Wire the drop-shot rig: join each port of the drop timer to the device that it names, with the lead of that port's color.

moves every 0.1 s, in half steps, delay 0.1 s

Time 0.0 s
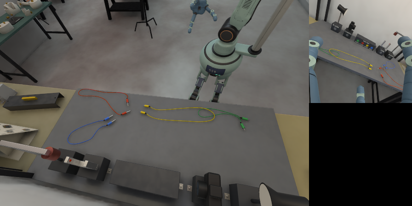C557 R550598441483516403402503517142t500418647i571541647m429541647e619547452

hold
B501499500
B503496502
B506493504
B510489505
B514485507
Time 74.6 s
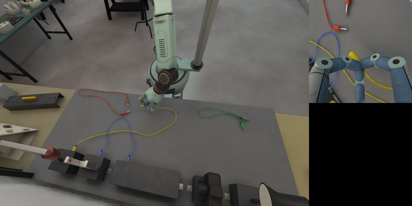C557 R474669352450586490586550495001t500494630i509503633m491503633e502546411

R498500440493464490500
R498500444494464492500
R499502446494464492500
R499504446493462494500t500513490i477488477m524488477
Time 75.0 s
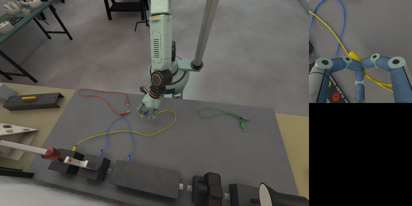C557 R474669337462589475589543518000t500494630i509503633m491503634e502547410

R500504448493462499500
R500504448493464499500
R498506449491464499500
R496506450490464502500
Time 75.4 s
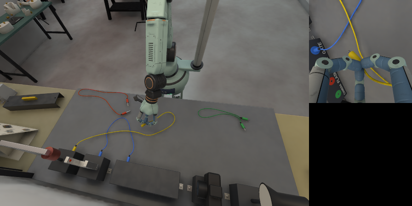C557 R474670325474589462582541540000t500494630i509503634m491503634e500548405

R497506451491464504500
R500504463493474503500
R499502477494482502500
R499502483496486502500
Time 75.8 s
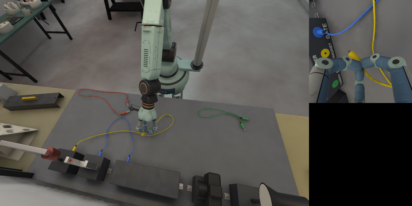C557 R474671315483586451569546556000t500494630i509503634m491503634e498550399

R498502481496488502500
R498502479494488502500
R498504475493486503500
R497508462490476507500
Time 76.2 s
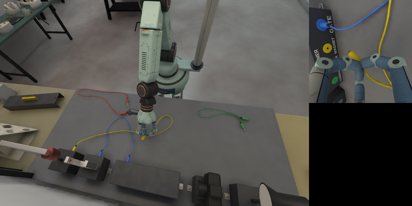C557 R474672310487584447563548561000t500494630i509503634m491503634e497551396

R496512450487470510500
R495516441483468511500
R495518441483468511500
R493516447487472510500
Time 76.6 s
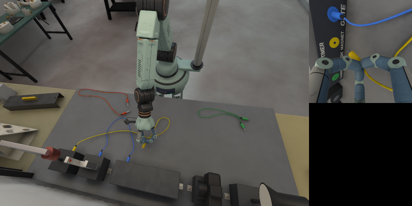C557 R474675300494578438546558568000t500494630i509503634m491503634e494555388

R494516455489478509500
R495516463490484507500
R495510474493490503500
R497504488496496502500
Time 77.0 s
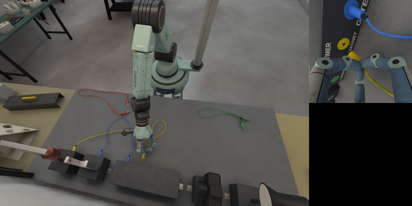C557 R473678289500572431530566569000t500494630i509503634m491503634e490561380

hold
hold
R500500500
hold
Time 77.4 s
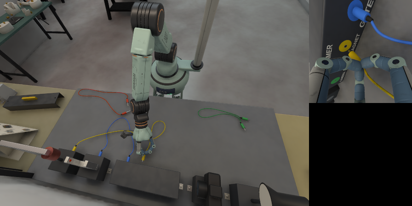C557 R472679288501571429528567568000t500494630i509503634m491503634e489562379

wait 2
R498500496
R499500492502498499500
R496500491
R493500490504500500500
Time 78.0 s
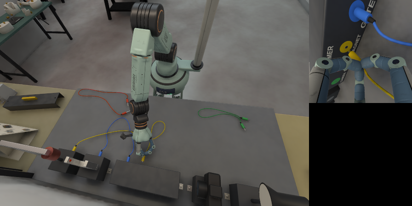C557 R472679286502571430528567569000t500494630i509503634m491503634e489562378

R495500489
R497502488
R497500488
R498500490
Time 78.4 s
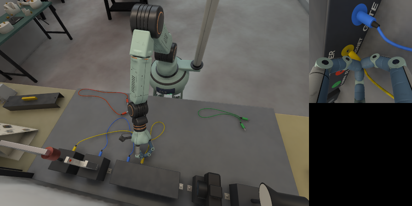C557 R471679284502573431528566570000t500494630i509503634m491503634e488563377

R497498488
R496500486
R496500484
R497500482
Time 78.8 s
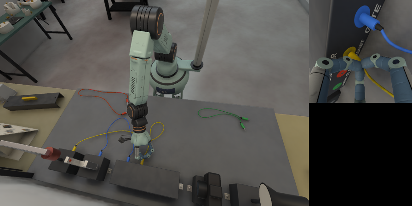C557 R471679282502573431528566570000t500495630i509503634m491503634e488564376

R497500484t500513490i476488477m525488476
R496500480
R495502478
R494502475
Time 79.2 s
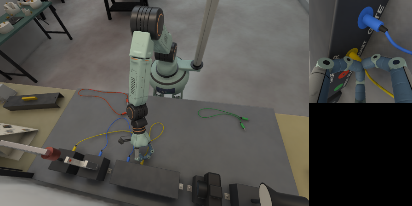C557 R471679281502573432528565570000t500496629i509505634m491505634e488565375

R492502471
R492504466
R498504494500500500500
hold
